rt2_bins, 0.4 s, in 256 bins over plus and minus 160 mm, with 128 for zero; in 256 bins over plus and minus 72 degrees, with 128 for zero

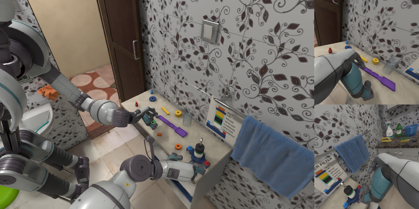R 658 -332 968, 55 53 -64, 70 -72 1, 29, tips 24 24 134, 24 92 136, 8 54 93. L 622 35 842, 68 -26 -68, -33 -94 3, 30, tips 24 -23 134, 25 -93 136, 9 -54 92. Base. Camera 454 -675 1616, 18 73 -66, 96 -26 -3

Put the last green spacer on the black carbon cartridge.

0 128 128 128 128 128 128 194 128 128 128 128 128 128 128 128 128 97 174 112 130 130 153 191 128 128 128 128 128 128 128 128 128 128 128 128
